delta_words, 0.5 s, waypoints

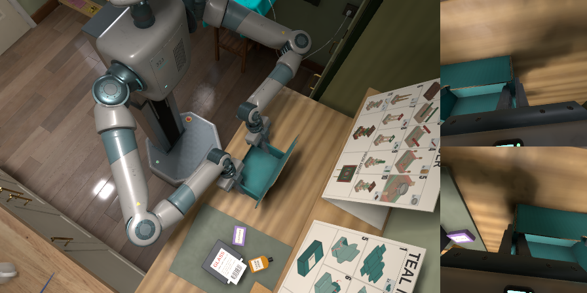R 84 1124 233, 39 89 -24, 54 0 84, 9. L 202 1113 419, 40 88 -24, 54 -1 84, 9. Base. Camera 2053, -1 93 36, 100 1 0

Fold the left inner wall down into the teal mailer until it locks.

R left 3 up 6 away 8 tipnear 1 tipright 1 close 9 L left 4 up 5 away 7 tipnear 1 close 5 B503498500
